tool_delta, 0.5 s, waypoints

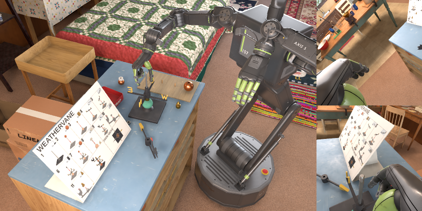R -74 872 1087, 22 87 -44, -89 -1 -45, 34, tips 15 13 125, 15 80 126, 6 44 74, -10 40 66, -21 39 60. L 298 669 777, 0 100 0, 59 0 81, 96, tips 15 12 123, 21 -106 124, 4 -106 125, -13 -107 122, -28 -104 102. Base. Camera 1059, -1 69 72, 100 1 0

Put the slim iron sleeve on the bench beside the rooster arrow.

R502499506500500501496t500505500i500495500m500499499r500500500l500500499 L500501500500499502500 B500500500
